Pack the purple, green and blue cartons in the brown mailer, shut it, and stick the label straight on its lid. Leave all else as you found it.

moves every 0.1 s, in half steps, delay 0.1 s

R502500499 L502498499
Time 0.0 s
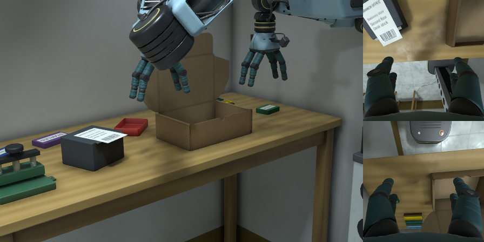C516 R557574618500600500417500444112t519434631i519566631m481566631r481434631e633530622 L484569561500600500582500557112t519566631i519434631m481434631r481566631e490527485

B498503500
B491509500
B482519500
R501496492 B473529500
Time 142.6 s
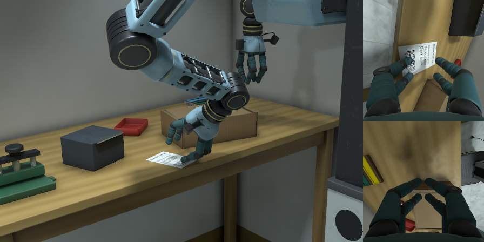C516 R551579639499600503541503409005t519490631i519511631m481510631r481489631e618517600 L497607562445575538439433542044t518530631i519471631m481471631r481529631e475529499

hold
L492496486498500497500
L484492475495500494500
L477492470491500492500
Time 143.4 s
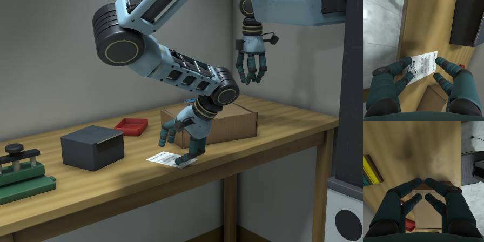C516 R551579639499600503541503409005t519490631i519511631m481510631r481489631e618517600 L492606556450580532435440547044t518530631i519470631m481471631r481529631e469527494

L478500474486500491500
L478500474486498491500
L479498476487498492500
L483500478490498493500
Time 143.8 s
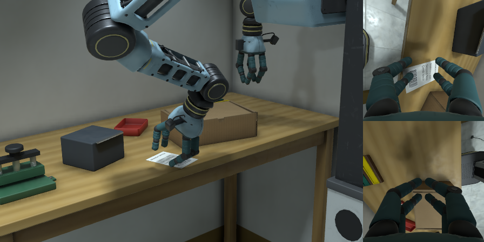C516 R551579639499600503541503409005t519490631i519511631m481510631r481489631e618517600 L489606552454585525432448552044t518530631i519470631m481471631r481529631e465523492

L486504478491500494500
L490508483
L493508488
L497508492
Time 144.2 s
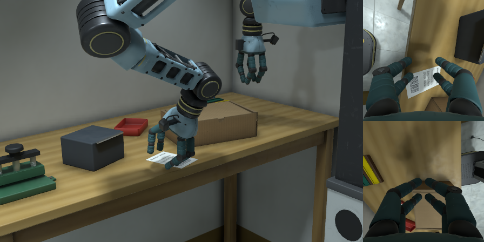C516 R551579639499600503541503409005t519490631i519511631m481510631r481489631e618517600 L486607548457588521430453554044t518530631i519470631m481471631r481529631e463522489

L499506496
L500506497
L502506499
hold
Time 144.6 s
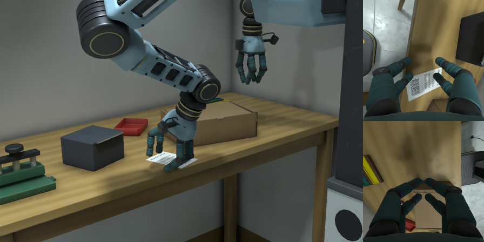C516 R551579639499600503541503409005t519490631i519511631m481510631r481489631e618517600 L486609548457588521430453554044t518530631i519470631m481471631r481529631e463522489

L500504497
L500502497
Lm500498500
Lm500497501
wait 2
L501502502m500496501
L504502505
L506502508
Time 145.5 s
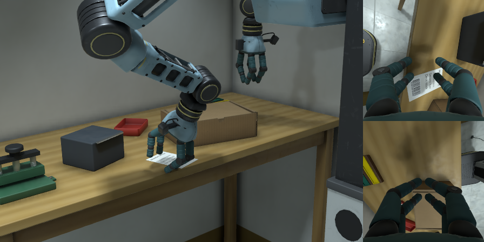C516 R551579639499600503541503409005t519490631i519511631m481510631r481489631e618517600 L486609548457588521430453554044t518530631i519470631m481472631r481529631e464522489

L507502510m500495501
L508502507
L508502507m500494501
L509502508
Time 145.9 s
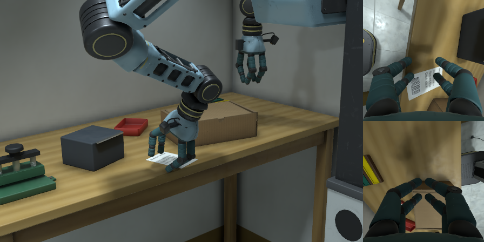C516 R551579638499600503541503409005t519490631i519511631m481510631r481489631e618517600 L487609549457588520430453554044t518530631i519470631m481472631r481529631e464523490

L508502511m500493501
L510502513
Lm500492501
Lm500491502
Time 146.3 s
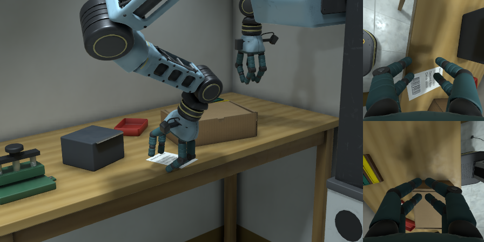C516 R550578638499600503541503409005t519490631i519511631m481510631r481489631e618517600 L487609549457588520430454555044t518530631i519470631m481472630r481529631e465523491

L511502512
Lm500490502
L511502512
Lm500489502
hold
Lm500488501
hold
Lm500487501
L511500512m500487502
hold
L511498512m500486502
hold
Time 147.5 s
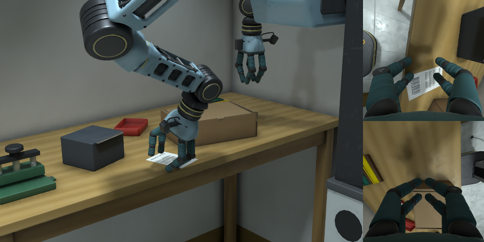C516 R550579638499600503541503409005t519490631i519511631m481510631r481489631e618517600 L487609549457588520431454555044t518530631i519470631m481471631r481529631e465523491

hold
L513498510m500487501
hold
L513500510503498498500
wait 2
L513498510m500487500
hold
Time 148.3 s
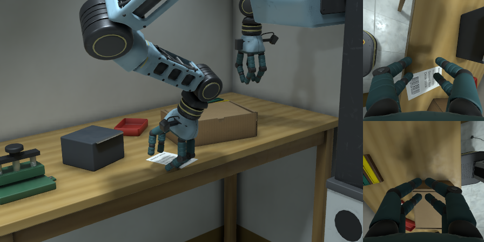C516 R550578638499600503541503409005t519490631i519511631m481510631r481489631e618517600 L487608549457588519431454555044t518530631i519470631m481470632r481529631e465523491

Lm500488500
L513498510
hold
L513496510
Lm500490500
Lm500491500
hold
L514498509m500492500
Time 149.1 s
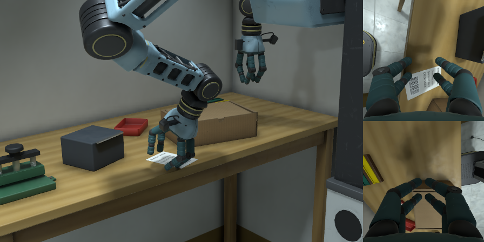C516 R550579638499600503541503409005t519490631i519511631m481510631r481489631e618517600 L486608550456588519431453555044t518530631i519470631m481468631r481529631e465523492

Lm500493500
hold
Lm500494500
hold
Lm500494500
L513496510m500495500
hold
hold
Lm500496500
L513496510
Lm500497500
hold
Lm500498500
hold
Lm500499500
hold
L513494510m500499500
Lm500501500
L511494512
hold
hold
Lm500502500
hold
Lm500503499
Lm500504499
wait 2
Lm500505499
L513492510
L514492512m500506499
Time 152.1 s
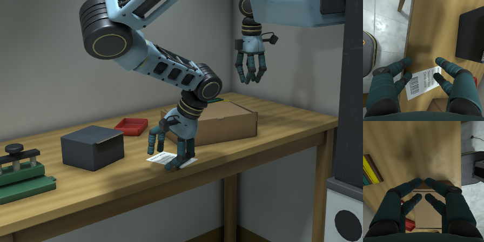C516 R550579638499600503541503409005t519490631i519511631m481510631r481489631e618517600 L486608550456588519431454555044t518530631i519470631m481468631r481529631e465523492

hold
hold
Lm500505499
hold
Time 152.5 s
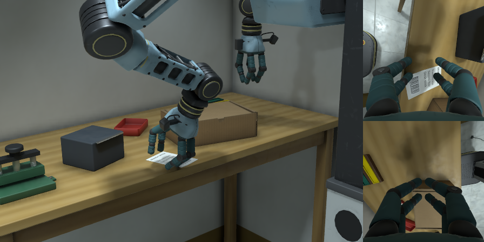C516 R550578638499600503541503409005t519490631i519511631m481510631r481489631e618517600 L487608550456588519431454556044t518530631i519470631m481469631r481529631e465522492

Lm500505499
hold
hold
L510496513504498495500
L510496513501498492500
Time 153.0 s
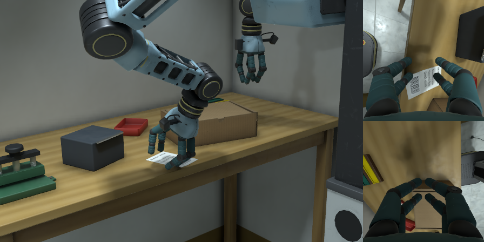C516 R550579638499600503541503409005t519490631i519511631m481510631r481489631e618517600 L487608550456588519431454556044t518530631i519470631m481470631r481529631e465522492

L508496511499498488500
L507496512499496488500
L507496512499496488500
L505496514499496488500
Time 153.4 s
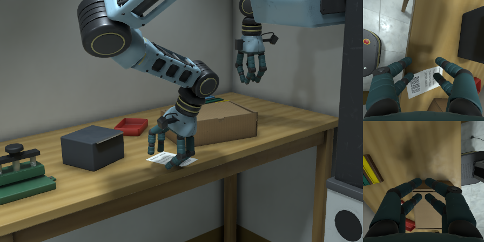C516 R550579638499600503541503409005t519490631i519511631m481510631r481489631e618517600 L487608550461591516429459557044t518530631i519470631m481471631r481529631e464522491

L505496514499498488500
L504496512498498487500
L504496512496498488500m500503499
L504496512497498490500m500502500
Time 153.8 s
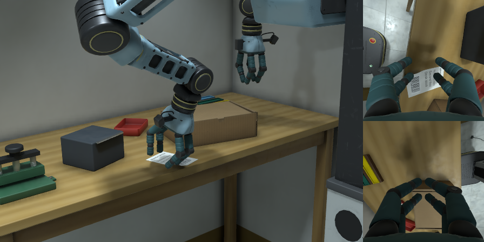C516 R550579638499600503541503409005t519490631i519511631m481510631r481489631e618517600 L486608550467593513426466558044t518530631i519470631m481471631r481529631e463521491

L503496510497498490500
L501498512497498490500
L500498510497498490500m500501500
L500498510497498490500
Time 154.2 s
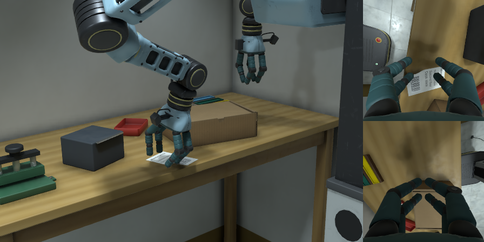C516 R550579638499600503541503409005t519490631i519511631m481510631r481489631e618517600 L486608550472596509424472559044t518530631i519470631m481471631r481529631e462519491

L502498509497498490500
L500498507496498491500m500502500
Lm500501500
L500498500498498497500m500499500
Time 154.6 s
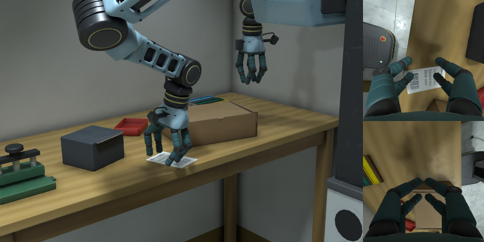C516 R551579639499600503541503409005t519490631i519511631m481510631r481489631e618517600 L486608552477597506423478560044t518530631i519470631m481472631r481529631e462519491

L500498497
hold
hold
R493500478505496504500t500494500i500506500m500506500r500495500 L500500497502504499500
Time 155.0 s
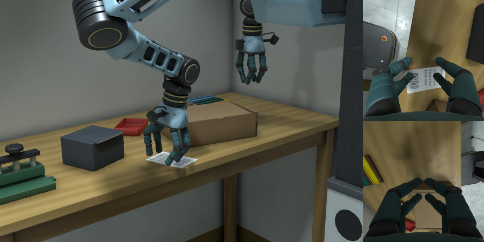C516 R551579639499600503541503409005t519490631i519511631m481510631r481489631e619517600 L486607552478597506422479559044t518530631i519470631m481471631r481529631e462519491

R485500454508492507500t500492500i500507500m500508500r500493500 L498500497502510499500
R473500420514486512500 L496502495500514497500
R464502395519482516500t500497500 L496502495500516497500
R456502375523480520500i500502500 L496502495500516497500
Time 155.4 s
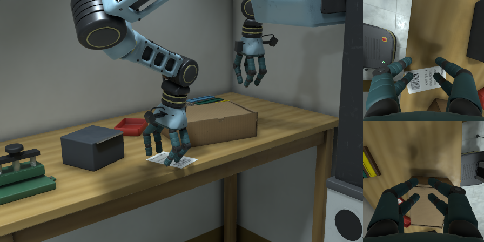C516 R547579630494599509545510411018t519482631i519517631m481517631r481483631e622518599 L485608552480598507425480564044t518530631i519470631m481471631r481529631e461518490

R453504368524478522500 L496502495500516497500
R452504366524476522500 L498502497499516496500
R450504367524476522500 L498502497499516496500
R450504367524476522500 L498502497500516497500
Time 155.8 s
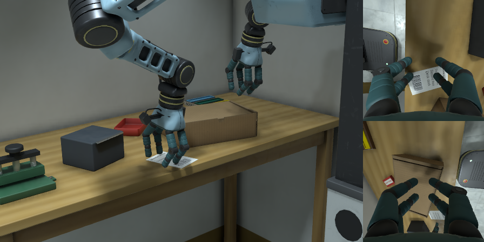C516 R539580608480596522554529421020t519482631i519518631m481518631r481482631e626522596 L485608551483598509432482571044t518530631i519470631m481471631r481529631e460517489

R451508369524478522500 L496502495500514497500
R449516373524478522500 L498506497
R448526381523480520500 L500510497
R446536391522480519500 L502510499500502500500
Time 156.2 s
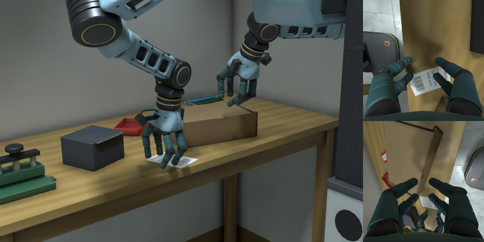C516 R530581586465588532559547435020t519482631i519518631m481518631r481482631e623529591 L484609551485598510437483575044t518530631i519470631m481471631r481529631e460517488

R447546400520482517500 L502508499
R447554410518484517500 L500506500
R448562417516484515500 L502504499
R447566422515484514500 L502502499
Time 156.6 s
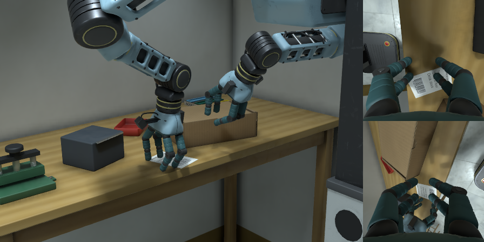C516 R520589569453580538560560447020t519482631i519518631m481518631r481482631e615538583 L484611551485598510437483576044t518530631i519470631m481471631r481529631e460517488

R448566427515486514500 L502502499
R454562442513488510500
R460558460509490508500
R471550484506494505500
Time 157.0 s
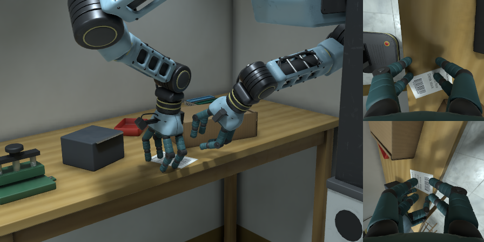C516 R510600557444572540559569458020t519482631i519518631m481518631r481482631e606544574 L484611551485598510437483576044t518530631i519470631m481471631r481529631e460518488

R478542501 Lm500499501
R486536511
R488530511
Lm500498501
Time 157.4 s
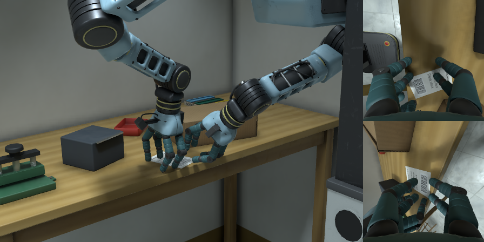C516 R506608557442570541558571460020t519482631i519518631m481518631r481482631e602545569 L484611551485598510437483576044t518530631i519470631m481471631r481529631e460518488

R498508504
hold
hold
hold
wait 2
